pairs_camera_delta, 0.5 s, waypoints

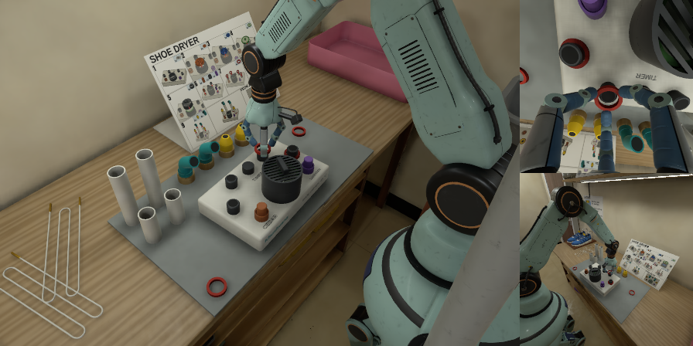R 10 -74 1001, 1 72 70, -87 35 -36, 39, tips 0 -24 147, 25 15 146, -25 14 147. Base. Camera 756, 1 -71 -70

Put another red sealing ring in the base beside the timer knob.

position x=+0 y=+20 z=+20 rotation rx=+0.4 ry=-0.7 rz=+0.4 grip=-15 thumb thumb_x=+0 thumb_y=+4 thumb_z=-1 index index_x=-6 index_y=-3 index_z=-2 middle middle_x=+5 middle_y=-2 middle_z=-1 | base forward=+0 left=+0 turn_left=+0.0
